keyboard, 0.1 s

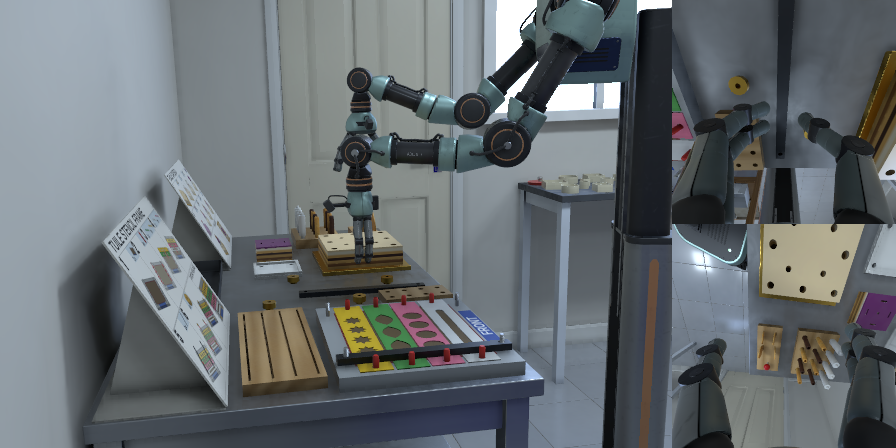R 68 198 1835, 0 100 0, -95 0 -32, 126, tips 0 -75 145, 12 74 146, -12 74 147. L 45 358 1430, 0 100 0, -11 0 99, 31, tips 0 24 145, 12 -23 146, -12 -23 146. Base. Camera 450, -1 20 98, 100 3 0

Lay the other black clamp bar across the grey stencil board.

L> f18 s1 k1
